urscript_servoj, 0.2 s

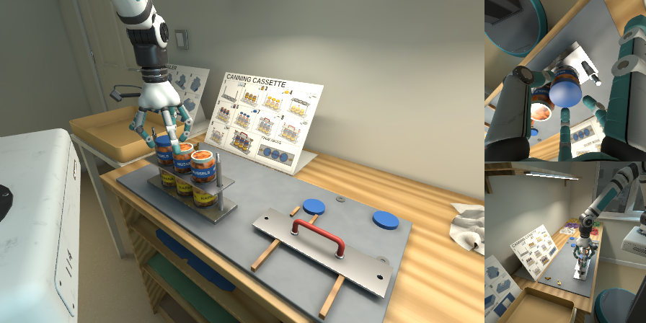R joints -53 25 114 0 41 36, 347 386 989, 0 0 -100, 96 29 0, 66, tips 0 -41 147, 111 -36 131, 24 33 147, -24 34 147, -110 -36 132. Torso joints 753. Base. Camera 227 -247 1252, 43 76 -48, 87 -49 -1
servoj([-0.9296, 0.4417, 1.9899, 0.0025, 0.7121, 0.6296])
rq_move(148)
set_thumb([0.000, -0.041, 0.147])
set_index([0.111, -0.036, 0.131])
set_middle([0.024, 0.033, 0.147])
set_ring([-0.024, 0.034, 0.147])
set_little([-0.110, -0.036, 0.132])
set_torso([0.753])
set_base([0.000, 0.000, 0.0000])

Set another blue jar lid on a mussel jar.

servoj([-0.9202, 0.4206, 1.9935, 0.0026, 0.7294, 0.6202])
set_index([0.112, -0.037, 0.129])
set_little([-0.112, -0.037, 0.130])
